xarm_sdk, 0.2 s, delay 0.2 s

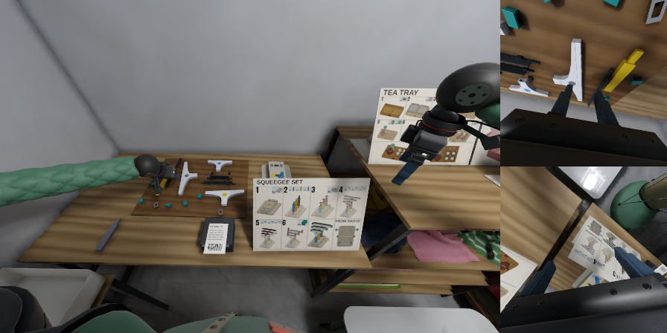R 521 -374 384, 0 1 -100, -82 58 0, 110. L 671 456 99, 53 4 -85, -8 100 0, 41. Base. Camera 141 10 701, 73 8 -68, 11 -99 0
right.set_servo_cartesian([521.2, -373.7, 384.1, 179.9, 0.3, -125.1])
right.set_gripper_position(850)
left.set_servo_cartesian([670.7, 456.3, 98.5, 179.9, 31.8, -175.7])
left.set_gripper_position(314)
base.move(0.0, 0.0, 0.0)

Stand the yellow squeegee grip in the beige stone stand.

right.set_servo_cartesian([521.4, -373.3, 384.0, 179.8, 0.3, -125.1])
left.set_servo_cartesian([647.6, 533.6, 66.2, 180.0, 44.1, -175.7])
